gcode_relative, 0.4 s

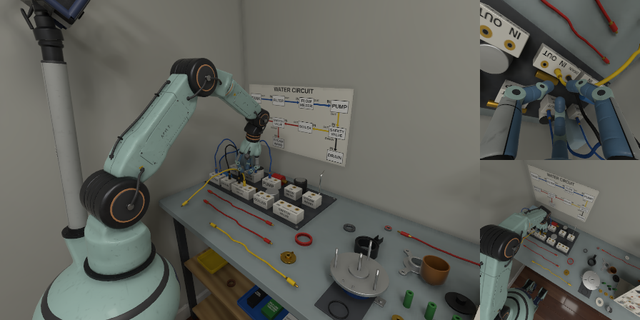R 543 145 133, -5 25 -97, -9 96 26, 23, tips 0 -20 147, 17 10 147, -17 10 147. Base. Camera -154 -593 590, 62 69 -38, 73 -68 -5

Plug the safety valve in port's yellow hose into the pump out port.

G91 G1 X-10.5 Y-3.2 Z2.4 A-0.4 B2.0 C-4.0 S23.5
